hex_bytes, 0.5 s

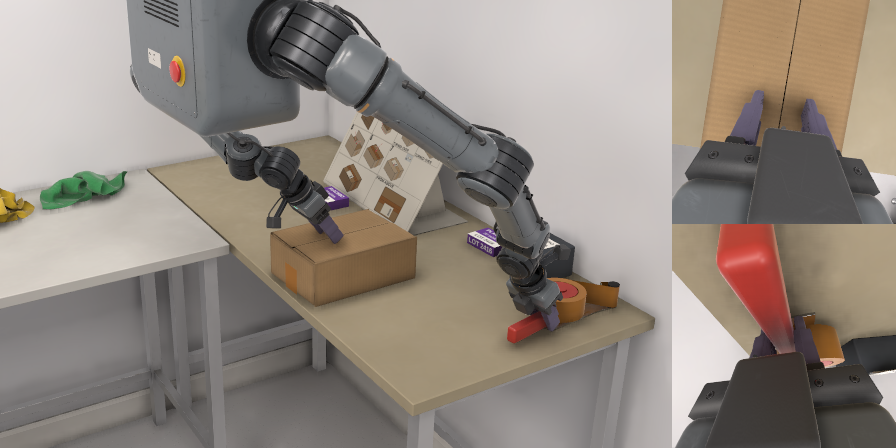R 431 947 1642, 39 86 34, -66 0 75, 26. L -11 850 1854, 48 82 30, 53 0 -85, 50. Base. Camera 972, 0 41 91, 100 -1 0

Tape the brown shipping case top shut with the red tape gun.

6CA9C956C798B01BCCFFF80080080080080080076D800800800
